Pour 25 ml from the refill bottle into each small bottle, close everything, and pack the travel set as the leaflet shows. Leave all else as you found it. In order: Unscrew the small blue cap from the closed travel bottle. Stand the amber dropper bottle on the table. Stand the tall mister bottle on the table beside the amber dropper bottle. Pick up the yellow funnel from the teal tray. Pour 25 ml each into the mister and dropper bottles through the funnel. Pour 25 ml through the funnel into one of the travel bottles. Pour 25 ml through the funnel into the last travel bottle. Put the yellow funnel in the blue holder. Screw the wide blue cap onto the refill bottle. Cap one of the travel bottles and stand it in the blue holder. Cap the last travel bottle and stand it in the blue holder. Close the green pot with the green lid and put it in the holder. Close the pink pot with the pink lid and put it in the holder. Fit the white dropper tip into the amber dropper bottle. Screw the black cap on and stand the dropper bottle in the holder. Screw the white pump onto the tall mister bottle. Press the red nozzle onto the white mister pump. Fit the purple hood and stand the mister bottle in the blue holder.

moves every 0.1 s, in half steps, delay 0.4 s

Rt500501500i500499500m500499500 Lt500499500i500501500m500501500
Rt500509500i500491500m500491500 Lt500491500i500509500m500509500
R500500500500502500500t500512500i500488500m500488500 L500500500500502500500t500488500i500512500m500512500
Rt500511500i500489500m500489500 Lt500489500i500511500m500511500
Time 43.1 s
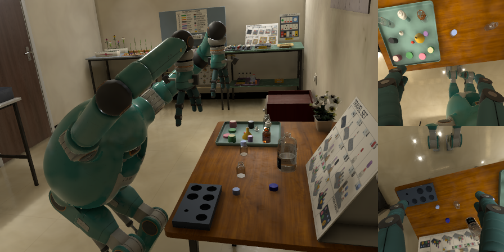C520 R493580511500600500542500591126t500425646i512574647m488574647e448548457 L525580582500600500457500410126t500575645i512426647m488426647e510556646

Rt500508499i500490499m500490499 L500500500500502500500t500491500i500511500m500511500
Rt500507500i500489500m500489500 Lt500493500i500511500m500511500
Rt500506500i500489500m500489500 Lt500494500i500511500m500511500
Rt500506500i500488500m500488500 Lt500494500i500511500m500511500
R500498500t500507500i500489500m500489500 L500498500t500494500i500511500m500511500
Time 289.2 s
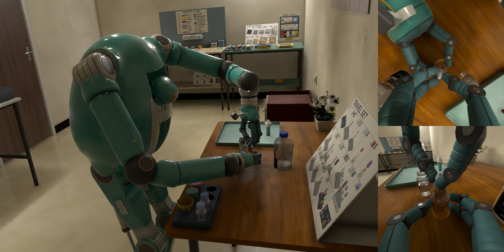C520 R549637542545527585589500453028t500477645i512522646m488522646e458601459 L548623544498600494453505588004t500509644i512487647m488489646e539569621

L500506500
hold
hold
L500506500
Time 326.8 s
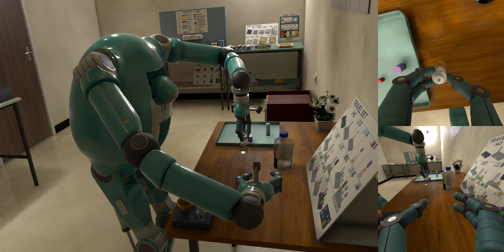C520 R543615460532515594595500468048t500467645i512532647m488532646e464580441 L544625563501600502452503412018t500517645i512481647m488483646e540556635

L500508504502610500500e504480503
L500508504502610500500e502482504
L500508504500610500500i500521491e502484504
L500508504500610502500
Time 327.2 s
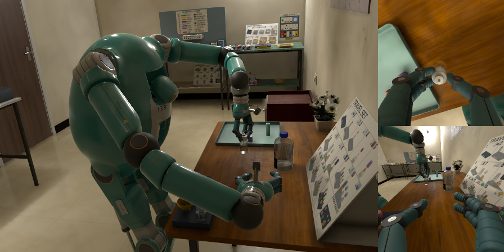C520 R543615460532515594595500468048t500467645i512532647m488532646e464580441 L544625563502600501426503433018t500517645i512481647m488483646e540555636

L500508504502610502500
L500508502502610500500
L500508502502610500500
L502508504502612500500e502484498
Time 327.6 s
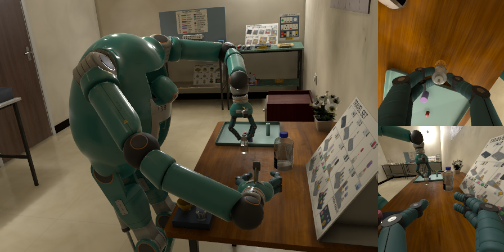C520 R543615460532515594595500468048t500467645i512532647m488532646e464580441 L544626563503600499400503508018t500517645i512481646m488483646e541550637

L502508504502610500500e503484496
L502508502502610500500e503488496
L502508502502610502500
L502508502502610502500
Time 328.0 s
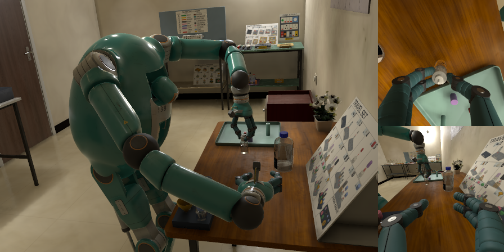C520 R543615460532515594595500468048t500467645i512532647m488532646e463580440 L545626563502600497438503578017t500517645i512481646m488483646e541547637

L500508500502610500500
L500508500502610500500
L500508500502610500500e505490487
L500508500502610500500e505488487
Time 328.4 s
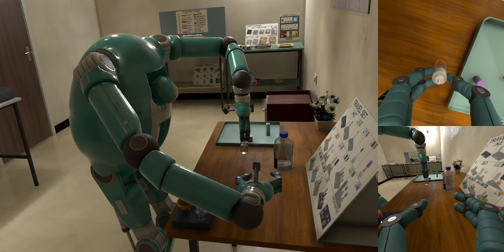C520 R543615460532515594595500468048t500467645i512532647m488532646e463580440 L545626563499600497515503599017t500517645i512481646m488483646e542544636

L500508500502610500500e503492488
L500508500502610500500e503496488
L498508500502608500500i500521492m500521491e503496490
L498508500502610500500e503496490
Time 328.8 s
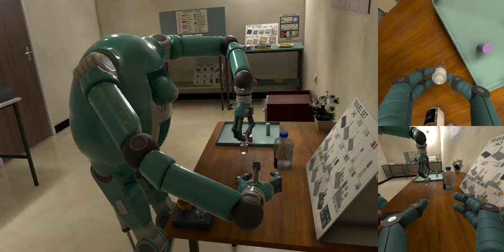C520 R543615460532515594595500468048t500467645i512532647m488532646e463580440 L545626563497600498583503556017t500517645i512481646m488483646e543542634

L498508500502610500500e503494492
L498508502502610500500e503494492
L498508502502602500500e501496494
L498506502500564500500e502498498
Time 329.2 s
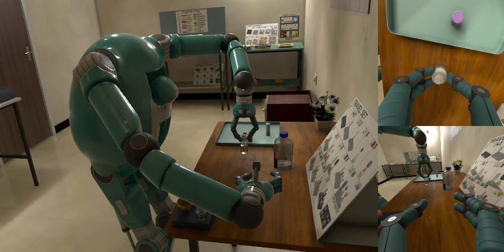C520 R543615460532515594595500468048t500467645i512532647m488532646e464580441 L545626562497600501599503487017t500517645i512481646m488483646e543540631

L500506502500524500500
hold
L500506502
R500500502i500499500 L500504502
